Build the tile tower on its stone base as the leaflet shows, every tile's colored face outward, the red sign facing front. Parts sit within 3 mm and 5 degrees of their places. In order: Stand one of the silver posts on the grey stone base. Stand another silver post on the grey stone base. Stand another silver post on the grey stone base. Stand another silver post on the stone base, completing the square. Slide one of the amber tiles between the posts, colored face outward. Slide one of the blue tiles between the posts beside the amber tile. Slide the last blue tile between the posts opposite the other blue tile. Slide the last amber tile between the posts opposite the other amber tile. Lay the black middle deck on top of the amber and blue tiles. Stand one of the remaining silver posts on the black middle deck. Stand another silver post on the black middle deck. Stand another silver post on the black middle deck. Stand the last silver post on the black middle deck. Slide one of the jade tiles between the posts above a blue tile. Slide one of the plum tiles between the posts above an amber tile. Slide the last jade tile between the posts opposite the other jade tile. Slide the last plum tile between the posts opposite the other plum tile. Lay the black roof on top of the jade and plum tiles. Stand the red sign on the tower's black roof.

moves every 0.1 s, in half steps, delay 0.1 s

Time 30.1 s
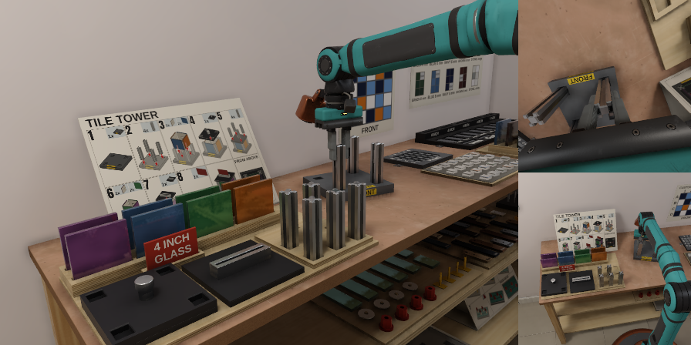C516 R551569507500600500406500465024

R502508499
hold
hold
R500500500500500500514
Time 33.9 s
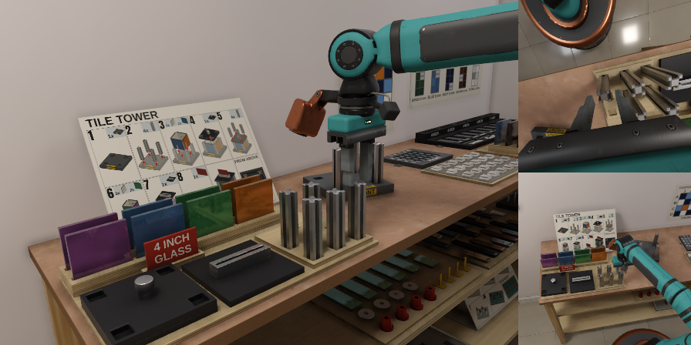C516 R546564437500600500421500439038

R502546499
R502526499
hold
hold
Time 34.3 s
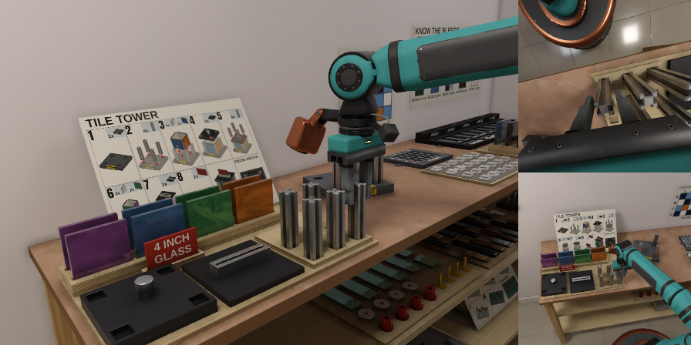C516 R546572437500600500421500439038

hold
R502498499500500500462
hold
hold
hold
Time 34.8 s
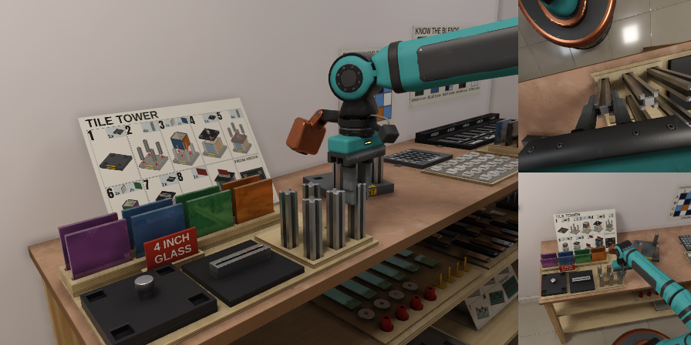C516 R546572437500600500421500439024

R501496497
R501488497
R502476499
R502460503
R501448512
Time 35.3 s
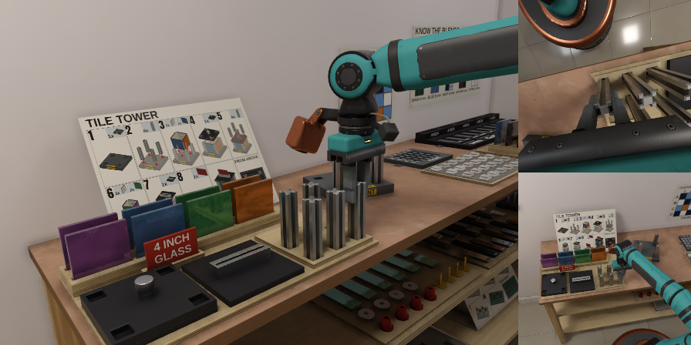C516 R546570437500600500421500439024

R496444534
R492450560500504500500
R486458594500506500500
R482468620500510500500
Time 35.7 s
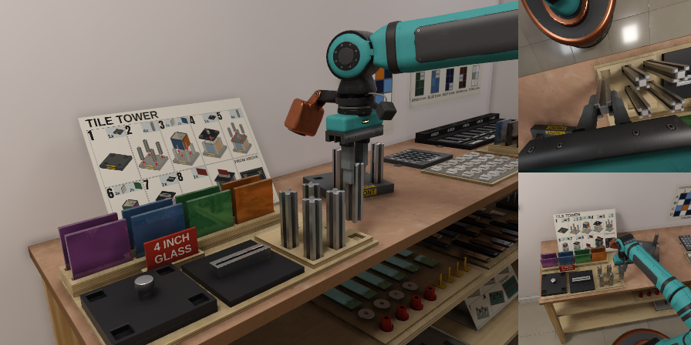C516 R546562442500600500421500439024

R478476640502512499500
R477486648502516499500
R472494652502518499500
R469502651503520501500
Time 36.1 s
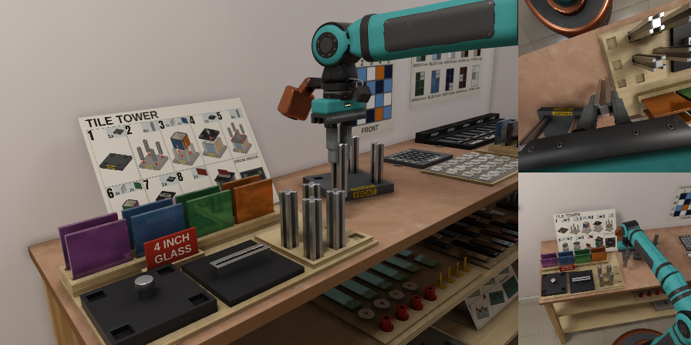C516 R542557465500600499417500445024

R470508653503520501500
R475512652502518499500
R486512654502518499500
R497512654502516499500
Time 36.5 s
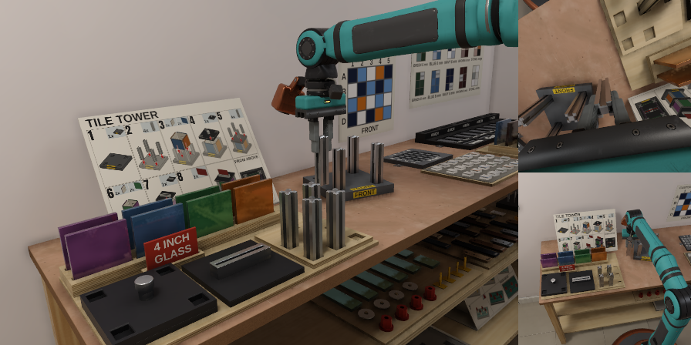C516 R537559492500600499411500455024

R512510651503514501500
R524508643501512502500
R528510624
R526512600502506499500
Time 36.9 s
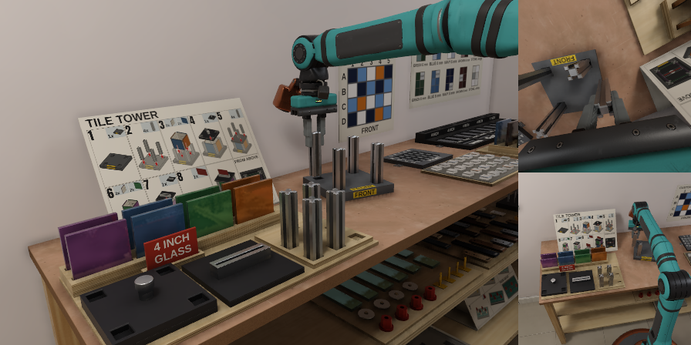C516 R537561519500600499407500463024

R517516565502502499500
R511514538
R504510514
R503504505
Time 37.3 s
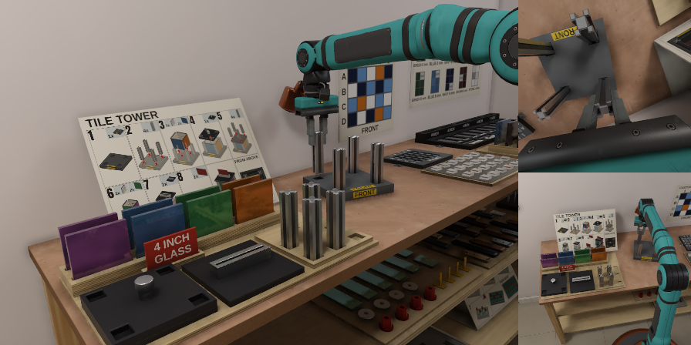C516 R541564533500600500406500466024

hold
R502498499
hold
hold
R502504499
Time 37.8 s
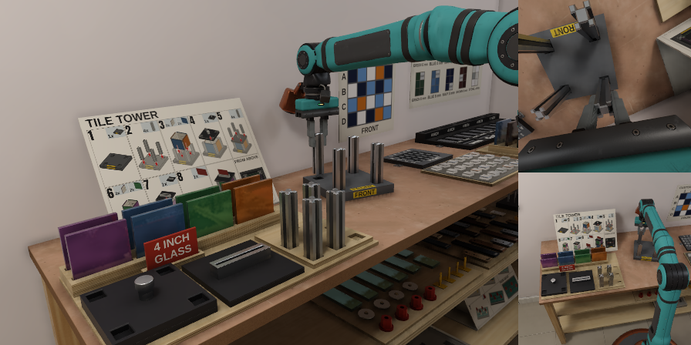C516 R541565534500600500406500466024

R502512499
R502520499
R501524497
R501520497
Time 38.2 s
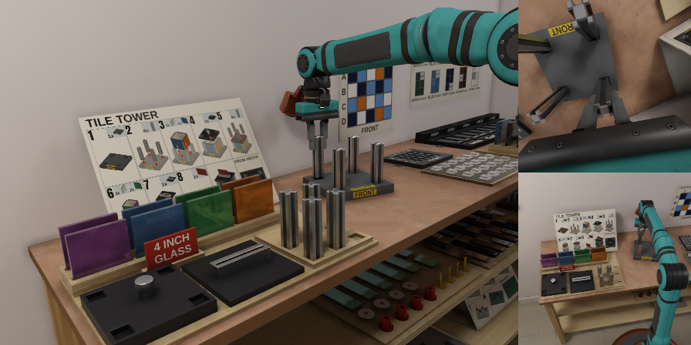C516 R541568534500600500406500466024

R500516500
R502508499
hold
R502500499
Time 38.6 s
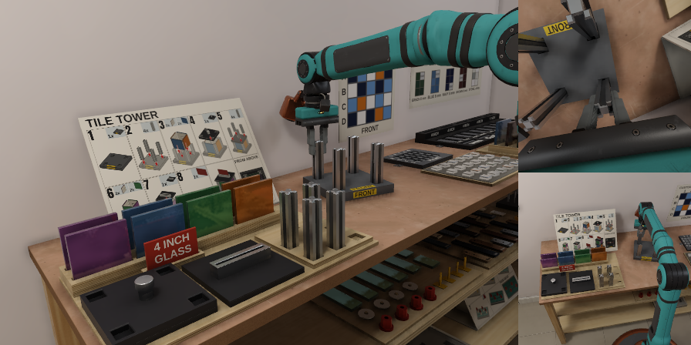C516 R541570534500600500406500466024

hold
hold
R502500499500500500514
hold
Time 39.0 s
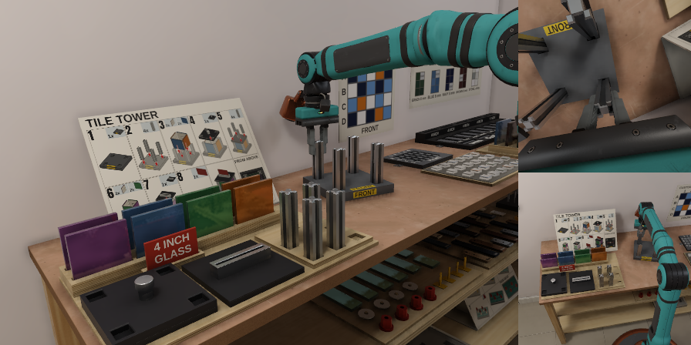C516 R541571534500600500406500466031

hold
hold
R501492497
R501482497
R501462497
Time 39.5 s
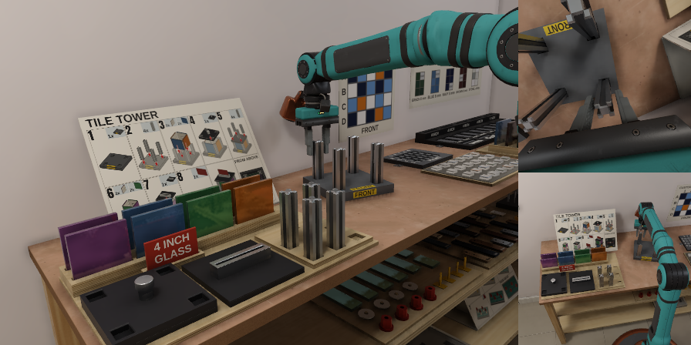C516 R541570534500600500406500466038

R502440499
R499430496
R497430488500504500500
R488438467500510500500
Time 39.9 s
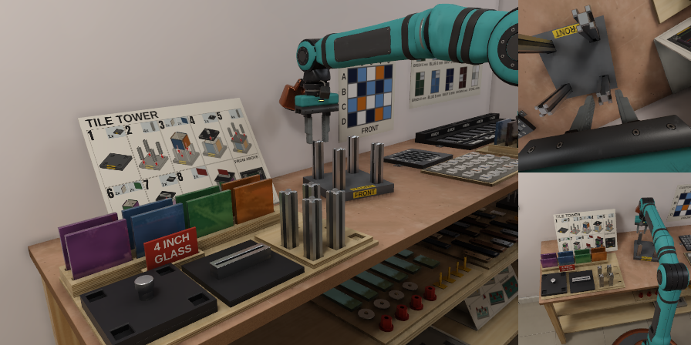C516 R541561534500600500406500466038

R477446441500520500500
R464458414500532500500
R451472388500544500500
R437486374500558500500
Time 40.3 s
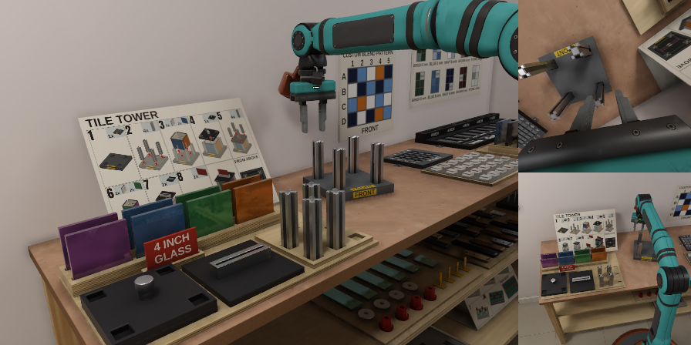C516 R535552520500600500402500483038

R426500369500568500500
R417510370500578500500
R414520372500582500500
R411524372498582501500
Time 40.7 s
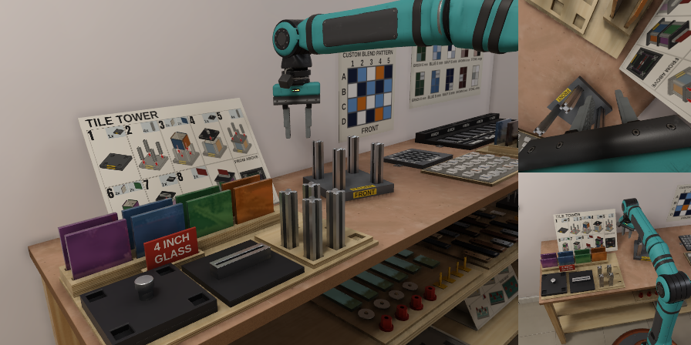C516 R521553498500600501404500527038

R411524372498578501500
R414522375498572501500
R420520378498562501500
R431522390498550501500
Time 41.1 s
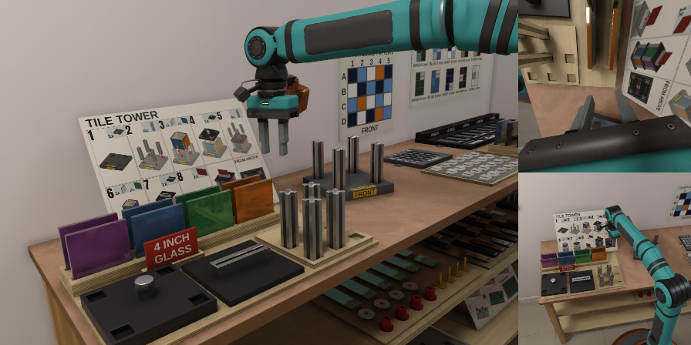C516 R507557478500600501422500563038

R444522405498536501500
R458522430498522501500
R474520455498512501500
R487516477
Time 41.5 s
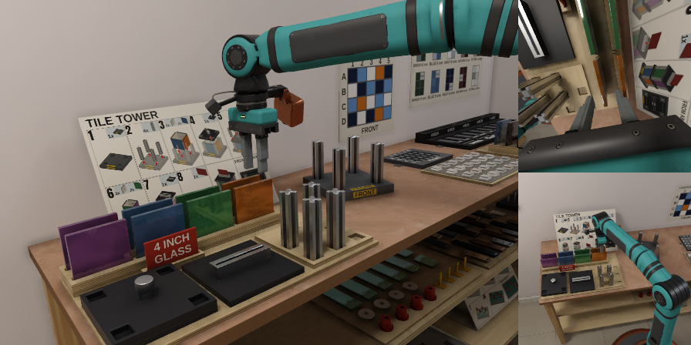C516 R497561463500600500438500578038

R496508491
hold
hold
hold
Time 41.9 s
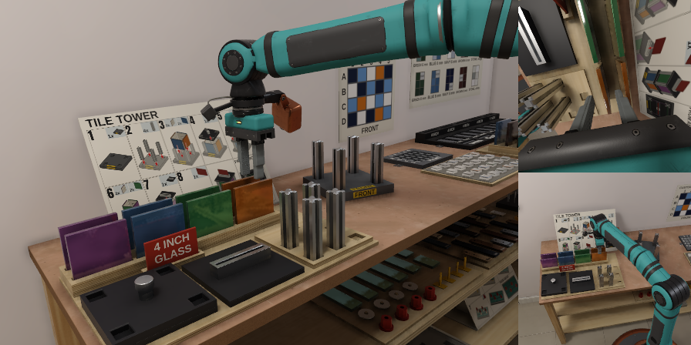C516 R496563461500600500439500579038

hold
hold
R504496499
hold
hold
R503498501
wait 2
R504508499
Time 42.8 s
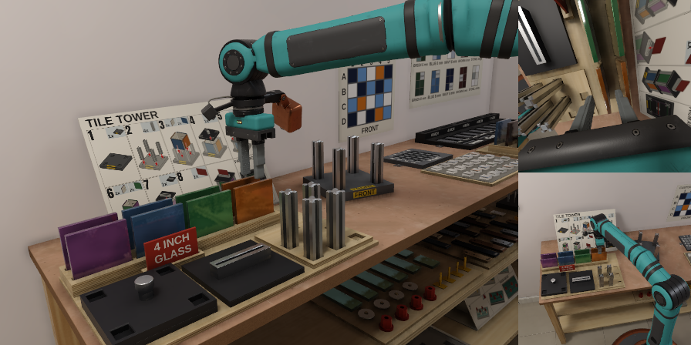C516 R496563461500600500438500579038

R504522499
R504544499
R502558499
R502556499
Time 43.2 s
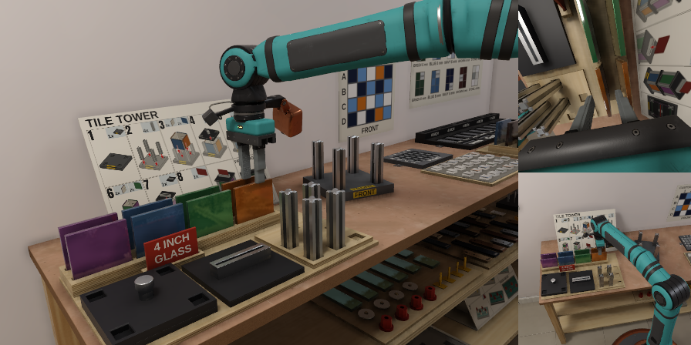C516 R497567461500600500438500579038

R503544498
R503522498
hold
hold
